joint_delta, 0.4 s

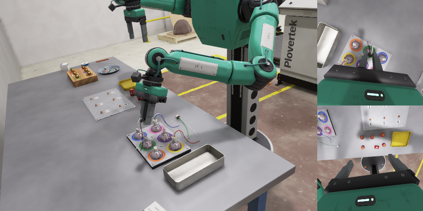R joints 107 20 -89 90 -74 97 -109, 577 -28 309, 0 0 -100, 0 -100 0, 110. L joints 59 32 -43 78 41 -90 38, 782 314 115, 41 8 -91, 21 -98 0, 16. Torso joints 646. Camera 1097 952 537, -45 -76 -47, -82 56 -13

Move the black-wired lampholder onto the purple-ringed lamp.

L501476503509434424666484
